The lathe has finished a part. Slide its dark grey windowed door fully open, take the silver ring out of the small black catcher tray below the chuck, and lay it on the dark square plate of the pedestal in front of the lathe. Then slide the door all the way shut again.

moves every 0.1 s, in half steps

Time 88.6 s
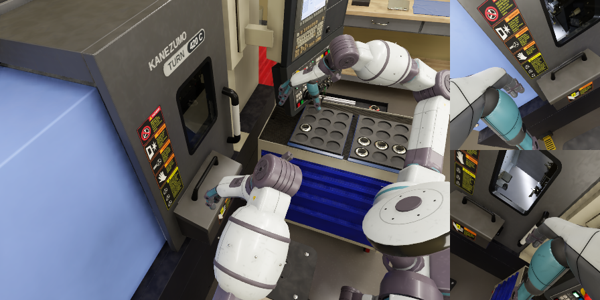C546 R560684487499600500408499540119t521486652i530630654m506630655e686678492 L495687374500600500592500461119t521514652i530370654m506370654e485692271

hold
Rt500503501i500497501m500496500 L503504508500502503500t500497501i500503501m500504500e503492500
Rt500507501i500493501m500493500 L507510522497506506500t500493501i500507501m500507500e508474500
R500502503500500503500t500510501i500490501m500490500 L515520543495510512500t500490501i500510501m500510500e516452503
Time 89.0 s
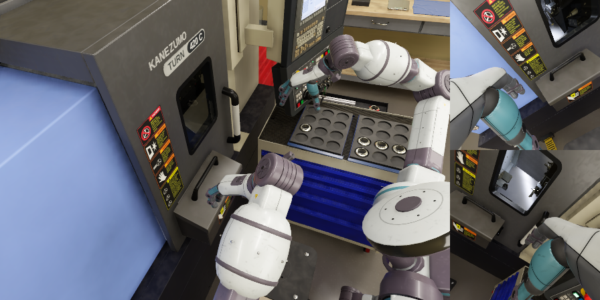C546 R560684487499600500408499540112t521492653i530624655m506625654e686678492 L495689377497600499591502458112t522508653i530376655m506375654e486690271

Rt500511500i500490500m500489500 L522530566492516520500t500489500i500510500m500511500e522434512
R502504504499500504500t500510500i500490500m500489500 L527538584491520524500t500490500i500510500m500511500e519436533
R499502504500498506500t500505501i500498500m500498500 L529542593490524526500t500490500i500510500m500511500e507458563
R497504506500498506500t500518501i500489501m500494500 L529546596491524527500t500490500i500510500m500511500
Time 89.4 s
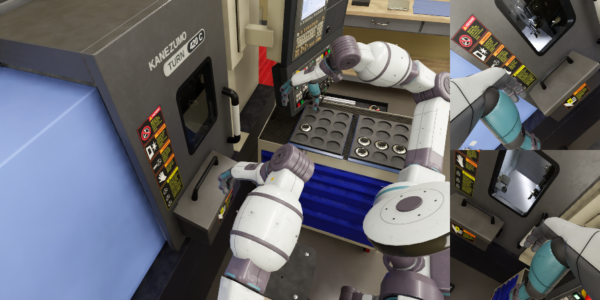C546 R560684488496600500408496539092t522502654i530615655m506615655e686681493 L500696394479598493582513444085t522495653i530390655m506389654e489678279

R496506504500500506500t500502500i500499500m500498500 L529548596491524527500t500489500i500510500m500511500
R496504504500500508500t500503500i500498500 L530548595490526529500t500499500i500499500m500501500
R499504504500498508500t501514499i500490500m500492500 L532548596490526529500t500490500i500505500m500503500e504490590
R500504506499498510500t500496499i500501499m500499500 L533548598490526529500t499500500i500501500m500502500e510488590
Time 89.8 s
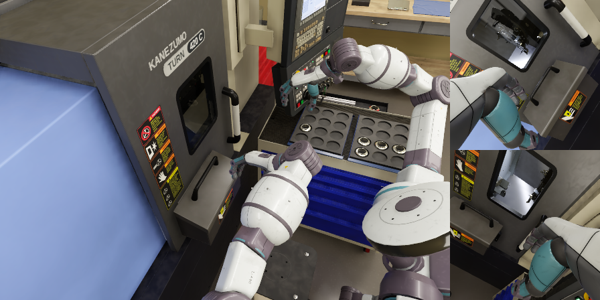C546 R558685489491600501408492539078t522511654i530609655m506611655e687686495 L504705412461592490569522431074t522489653i530394655m506395654e488676298

R499506507499498510500i500503499m500501500 L532548596490524529500t500496500i500504500m500505500e511492591
R498506509501498511500 L530550595491524527500t500498500i500504500m500504500e511500589
R498506509501498511500 L529550596491526527500t501488499i500508499m500503499e510516593
R497508506501498511500t500499500 L529550593489526527500t502474496i500517498m500508498e511520591
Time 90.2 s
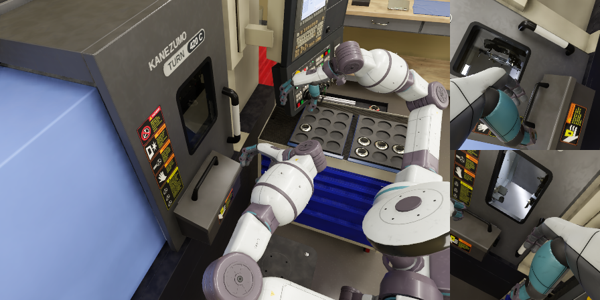C546 R558686490482598500409483537086t521504653i530611654m506611655e687695498 L510716434440580492548528417057t522479653i530403654m506401654e491675318

R498508509501498511500 L530550595490526529500t500501500i501500500m500501500e517514588
R498506509501498511500 L529546593490526529500i500495501e524504581
R499506507499498513500 L528546591491526527500e526508578
R497508506499500513500 L525542585491526527500e526504567
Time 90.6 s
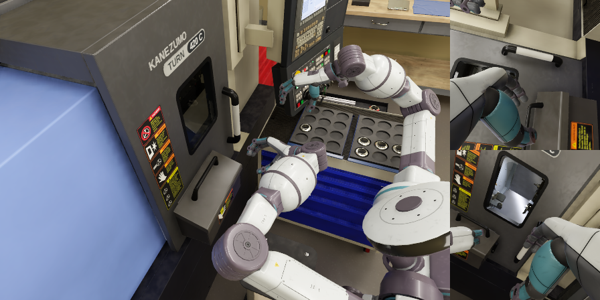C546 R557687492475597500410477536087t521504653i530611654m506612655e686706501 L514723451426567497530529409060t522482653i530402655m506401654e496677336

R497508506501500511500 L521540578491526527500e528500561
R496506507501498511500 L519536580491524527500
R497506506501498511500 L520536588491524524500e517540567
R498508509501498511500 L519538598490524523500e503584571
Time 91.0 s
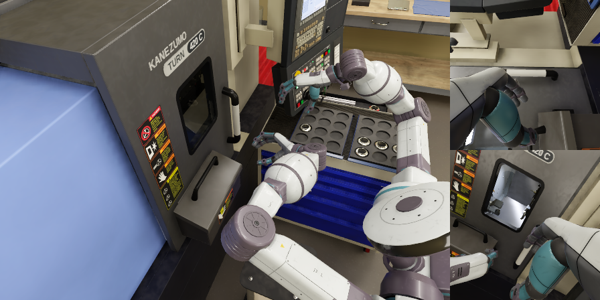C546 R556688493467594500412469535087t521504653i530611654m506612655e683718504 L518730469415552506509525404061t521483653i530401655m506401654e501680350

R496510510501498511500 L515538603491524524500e498616571
R495510509499498510500 L512536603491524527500e500624565
R496508507499498510500 L512532603491526527500
R499506504502498510500 L509528600490526529500e509618549
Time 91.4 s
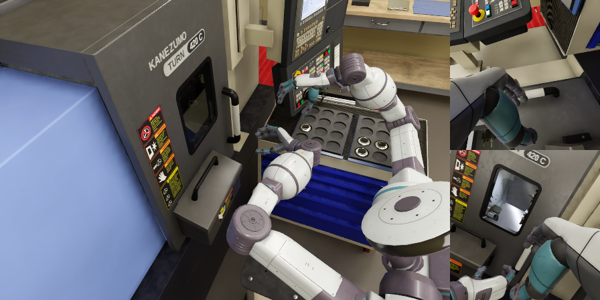C546 R554690494458591499414461534087t521504653i530611654m506612655e678730506 L521738494408534518486516402061t522483653i530401655m506401654e503701364

R502504504502498510500 L507524596490526529500e508636542
R496506504500498508500 L496532585491526527500e507618528
R493508507499500507500 L484522577492526530500e509562517
R497506503499500507500 L478520566493522523500e508556512
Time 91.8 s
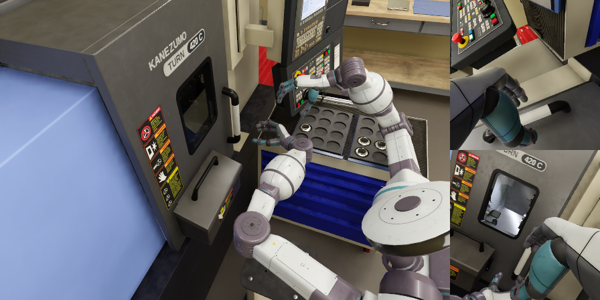C546 R553691495453588499417456533087t521504653i530611654m506612655e675740506 L519742512407518532468503405061t522483653i530401655m506401654e505722372

R501502501500500506500 L472514558495516514500e508544510
R500502503502498504500 L462514554499510507500e511526512
R497504503500498503500 L453512552e512510514
R497504503500500503500 L444514547e511508512
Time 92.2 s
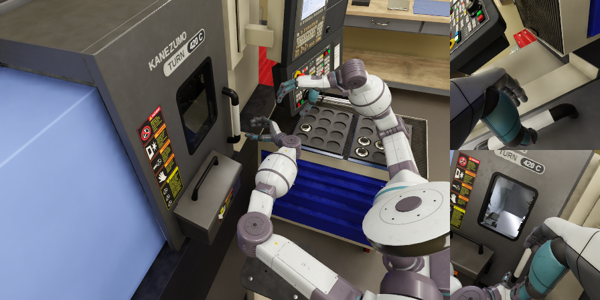C546 R553691496450587499418453532087t521504653i530611654m506612655e673745506 L511745524408514536464500407061t522483653i530401655m506401654e508728375

R500502503500500503500 L437510540t500498500i500501499
L435506533t500495500i500504499m500504500
L433506529t500494500i500505500m500505500
L440506524t500495500i500504500e505500507
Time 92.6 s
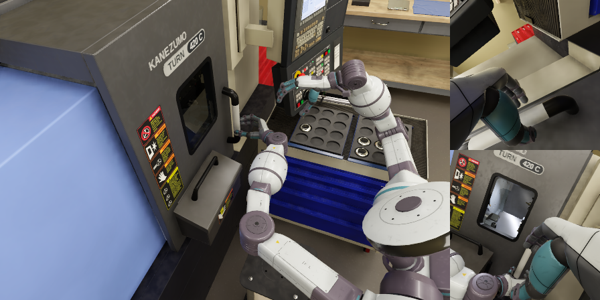C546 R553691496449586499418452532087t521504653i530611654m506612655e672746506 L498747530408514536463500407053t522478653i530405654m506405654e510729377

L451504518500500500500t500496500i500504500m500505500
L469502510i500502500m500501500
L486500504t501486498i500510499m500505499
Lt500499500i500502500m500502500
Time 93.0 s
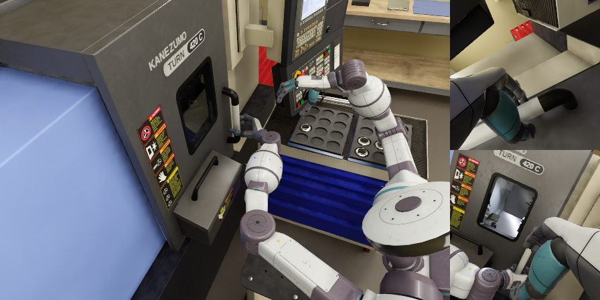C546 R553691496449586499418452532087t521504653i530611654m506612655e672746506 L493747532408514536463500407038t522470653i530412654m506409654e510729378

Lt500491498i500506499m500504499
Lt501485497i500510498m500507499
R500500500 Lt499500501i500502501m500502501
Lt499507501i500501501m500503501
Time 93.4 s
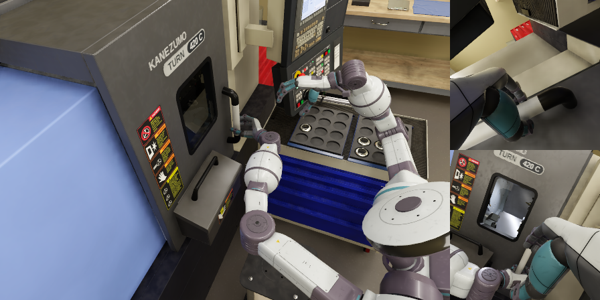C546 R553691496449586499418452532087t521504653i530611654m506612655e672746506 L493747532408514536463500407030t522466652i530417654m506414654e510729377

R500500500 Lt499508501i500500501m500503501
Li500504500m500505500
Li500504500m500505500
Lt501494500i500502500m500501500
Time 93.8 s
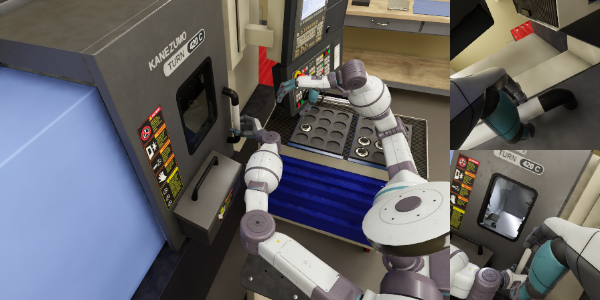C546 R553691496449586499418452532087t521504653i530611654m506612655e672746506 L493747532408514536463500407032t521472653i530420654m506419654e510729378

Lt502480496i500509497m500505498
Lt500499500i500501500m500501500
Lt500501500
Lt501488497i500506498m500503499
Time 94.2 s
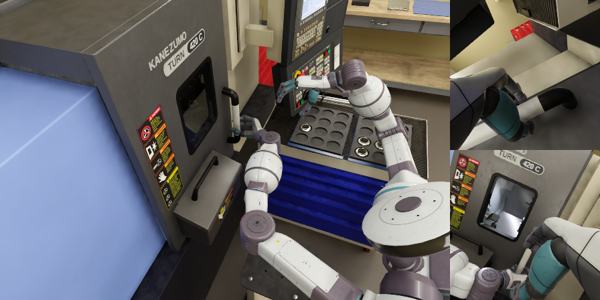C546 R553691496449586499418452532087t521504653i530611654m506612655e672746506 L493747532408514536463500407025t522467652i530422654m506421654e510729377

Lt503472492i500516495m500508497
Lt503466488i500520492m500510496
Lt503471490i500517494
Lt502477492i499517494m500504499
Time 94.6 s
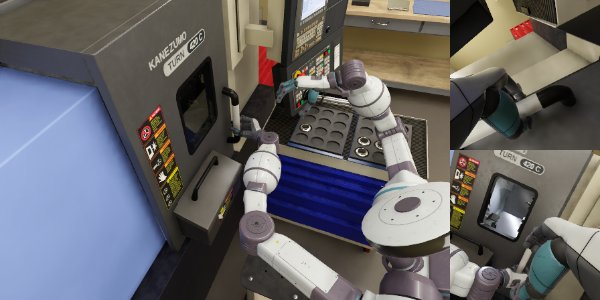C546 R553691496449586499418452532087t521504653i530611654m506612655e672746506 L491747532408514536464500407007t522456650i530428652m506430651e510729377

Lt501484495i499512496m500501500
Lt501490498i499507498m500498502
Lt501495499i500504499m500496502
Lt501498500i500502500m500496502
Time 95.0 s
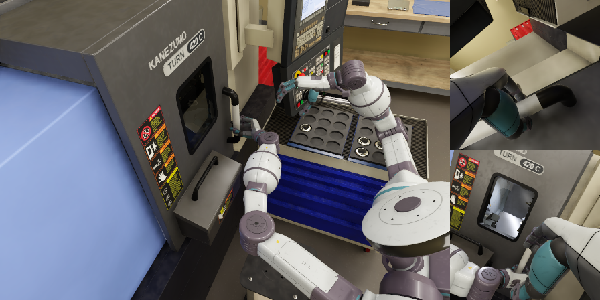C546 R553691496449586499418452532087t521504653i530611654m506612655e672746506 L491747532408514536464500407011t521459652i530427653m506427653e510729377

Lt501500500i500501500m500496501
Lt500501500i500499500m500497501
R504500501 Lt500501500i500499500
Li500498500m500498500
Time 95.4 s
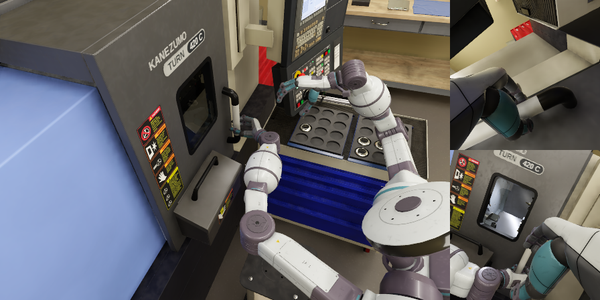C546 R553691496449586499418452532087t521504653i530611654m506612655e672746506 L492747532408514536463500407018t521464653i530426654m506424654e510729377

Lt501500500m500498500
Li500498500
Lt500497499i500501500
L503500500t500496499m500501500
L504500490t500498499i500498500m500498500
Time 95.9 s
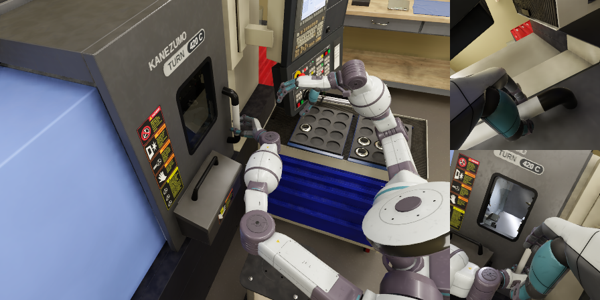C546 R553691496449586499418452532087t521504653i530611654m506612655e672747506 L492747532408514536463500407021t521465653i530425654m506422654e510729377

L503500476t500504501i500492501m500493501
L494500459t500507501i500489501m500490501
L484500443i500494500
L471500422m500499499e444496428
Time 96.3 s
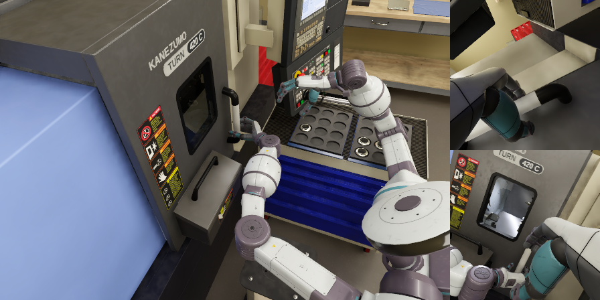C546 R553692497449586499418452532087t521504653i530611654m506612655e672747506 L492747526408514537463500407047t521470653i530401656m506404657e505730371

L460500401i500512498m500508497e436492415
L449498381i501525498m501518496e430494399
R498492485 L442498364i501537497m501526495e426498379
L438498357i501543496m501530494e429498370
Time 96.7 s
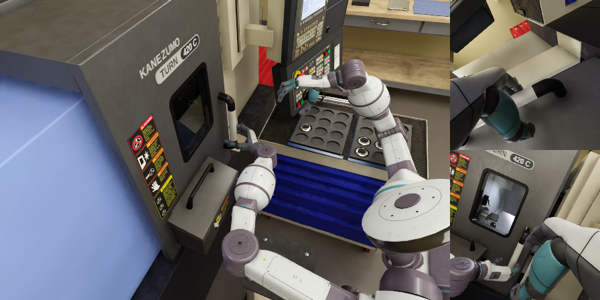C546 R554693498449586499418452533087t521504653i530611654m506612655e672747506 L486747513408514536464500407064t521471654i529384655m505390657e494729355

R496494486 L440498361i500546494m501532493e437498373
R493498496500496500500 L446498370i500543492m501531491e446496375
R485502505499490501500 L452498378i500536492m501524492e454496378
R474506514496482502500 L458498383i500528492m501516493e463496383
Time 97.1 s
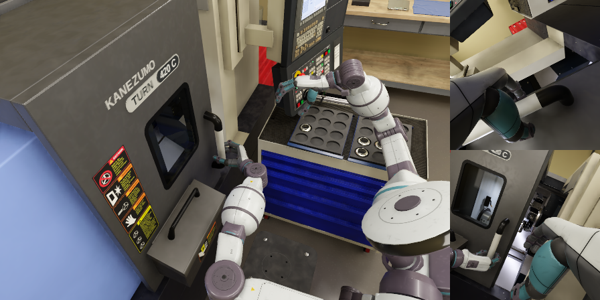C546 R551692497449586497418452530087t521504653i530611654m506612655e671747506 L472747485408514535464501407031t521471654i530419653m506421652e483729332

R467510519496478502500 L462498384i500520493m501509495e469496380
R463510520496478502500 L463498386i499514495m500504498e476496384
R460512515497478503500 L462500384i499512496m500502499e482496381
R459510509497478503500 L462498381i499510496m500500499e487496377
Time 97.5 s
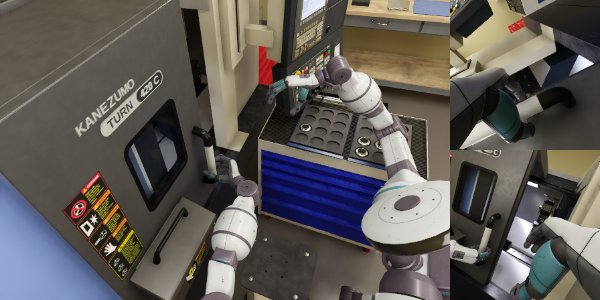C546 R544695501450586487414452519087t521504653i530611654m506612655e671744506 L464747466408514536463500407029t522471654i530422653m506422651e478728309

R456510504497480503500e492476506 L457498380i500511496m500501499e493496374
R455508499499488501500e492470506 L456498382i500513496m500503499e498496380
R452508494501494499500e483472506 L456498385m500504499e503494381
R451508485503500497500e455498511 L459500393m500505498e509494395
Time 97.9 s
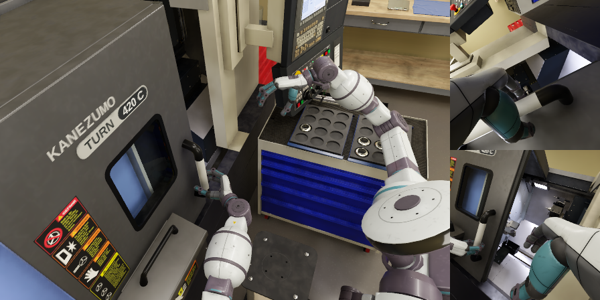C546 R533698502452585480412453508087t521504653i530611654m506612655e669738508 L455747443408514536463500407038t522471654i530412655m506413654e478728287

R445510480506504497500e427528512 L463500404
R441514476507506495500e417532511 L468500414
R432516471505508494500 L471500419
R426514465508508494500 L474498422m500503499
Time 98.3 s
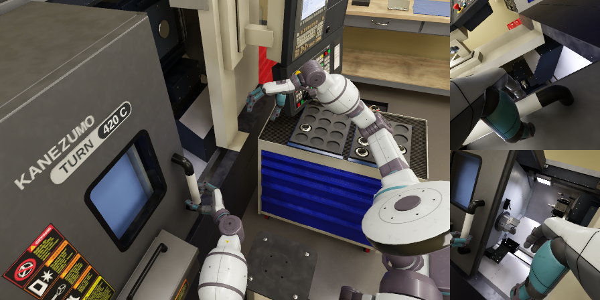C546 R521701498454588484411455510087t521504653i530611654m506612655e652743510 L448747427408514536464500407036t522471654i530414654m506415654e480727270

R423514463508508494500 L477500430i499515496
R422514461508508494500 L480500439m500503499
R425514461508508494500 L483498444m501502499
R429514465507506495500 L483498450i500515496
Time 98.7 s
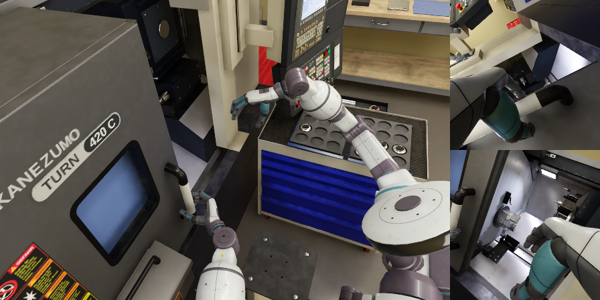C546 R504704491458590492409459512087t521504653i530611654m506612655e632746510 L443747416408514536464500407037t522471654i529413654m506414654e483728259

R448510474506506497500 L487498455e514490458
R466506480504504498500 L490498461m500502499
R485500489 Li500515496
Lm500502499
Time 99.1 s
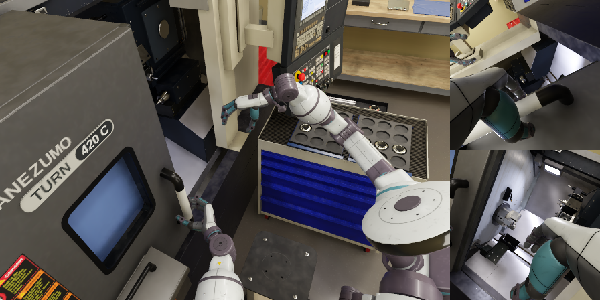C546 R496706487460591495409461513087t521504653i530611654m506612655e623746509 L441747411408514536464500407037t522471654i530414654m506414654e485727254

L502500489m500501500
hold
R501498496 Li500513497
L501500487m500501500
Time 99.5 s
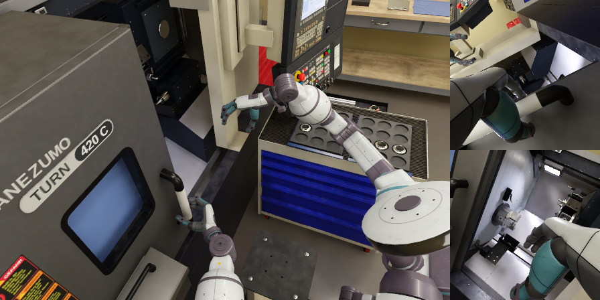C546 R496706487459591495409460513087t521504653i530611654m506612655e623746509 L441747411408514536464500407037t522471654i530414654m506414654e485727254

R500496494 Lm499500500
R501496493
L501500490
R500498494
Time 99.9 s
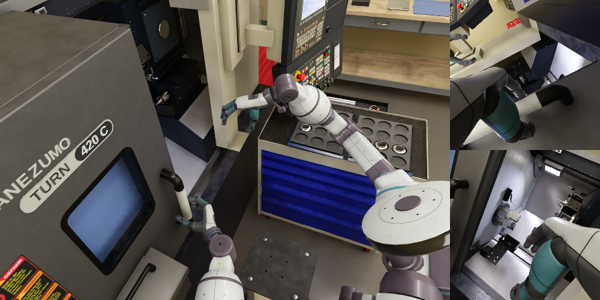C546 R496705487459591495409460513087t521504653i530611654m506612655e623746509 L441747411408514536464500407038t522471654i530413655m505413654e485727254

hold
Li499513497
R497500497 Lm501500500
R486504498 L504500493
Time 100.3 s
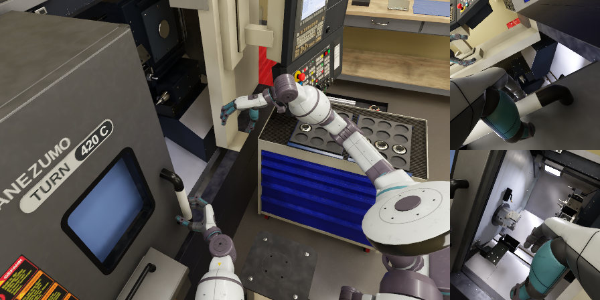C546 R495706486459591495409460513087t521504653i530611654m506612655e622746509 L441747411408514536464500407038t522471654i530413655m506413654e485727254

R467514500501502499500 L504500496
R443526503 L504500498
R424536504504502498500 L504498498i500511497
R413542507
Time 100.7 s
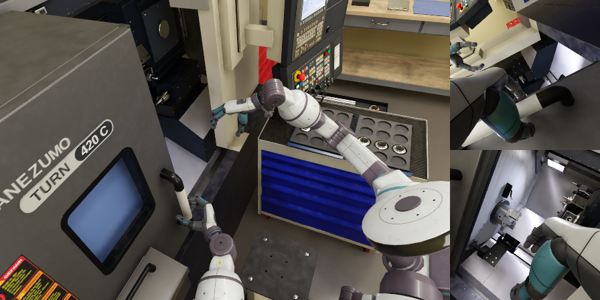C546 R482711487461592497409461514087t521504653i530611654m506612655e614748507 L441747412408514536464500407036t522471654i530416654m506413654e484727255

R407546507504502498500
R406546509 Li500508497
R404546507504502501500e435510476 Li500507497
R406546509504504501500e441508476 Li500506498
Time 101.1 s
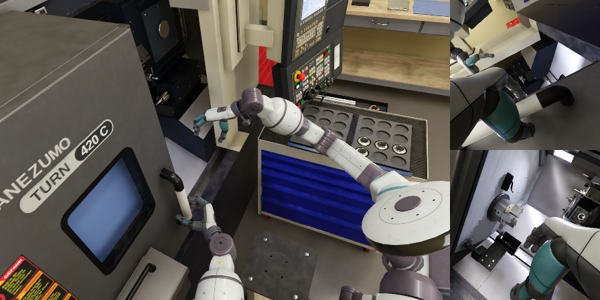C546 R462721489462592499408462514087t521504653i530611654m506612655e600751502 L441747412408514536464500407037t522471654i530416654m506413654e484727255

R407544507506504500500 Li500506498
R407544507 Li500506499
R404546507504502501500 Li500505499
R406546509504504501500 L504500496
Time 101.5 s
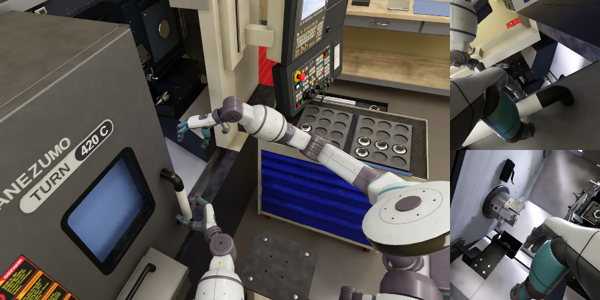C546 R442730491463593501408463514087t521504653i530611654m506612655e585752495 L441747411408514536464500407037t522471654i530415654m506413654e484727255

R404546507504504501500
R406546509504504501500 Li500505499
R407546507506502500500 Li500504499
R413542507504502501500e437488459
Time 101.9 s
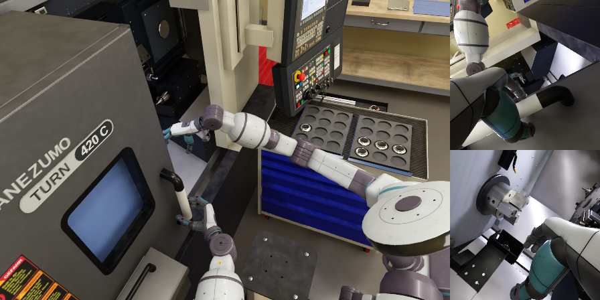C546 R422739493464593504408464515087t521504653i530611654m506612655e570752486 L441747411408514536464500407037t522471654i530415654m506413654e485727255

R422538505504502501500e446486462
R444528506 Li499503499
R465516503503502503500
R485506502
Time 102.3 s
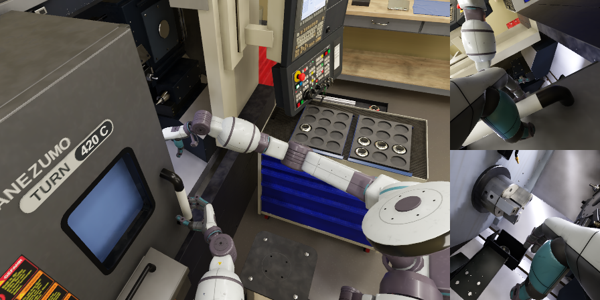C546 R411744494464593505408463515087t521504653i530611654m506612655e561749480 L441747411408514536464500407038t522471654i529414654m506413654e485727255

hold
Li500503500
hold
Li501503500
hold
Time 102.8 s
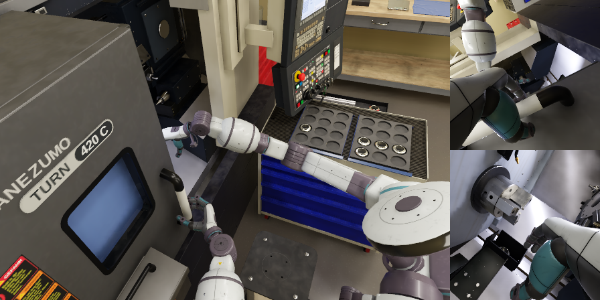C546 R411744494463593506409462515087t521504653i530611654m506612655e561749479 L441747411408514536464500407038t522471654i530413655m506413654e485727254

R500500503
R502500504 Li500503499
R502500504
hold
